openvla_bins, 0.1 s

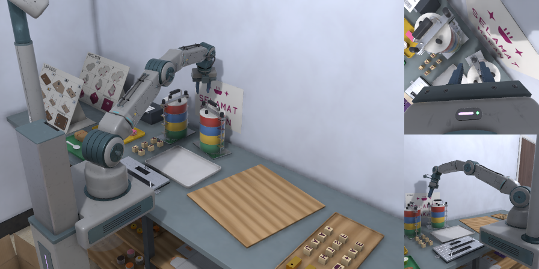R 3 -213 2081, -6 70 71, 99 -7 16, 40. Base. Camera 1091, 1 -88 -47

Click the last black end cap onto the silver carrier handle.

121 128 113 128 128 128 92 128 128 128
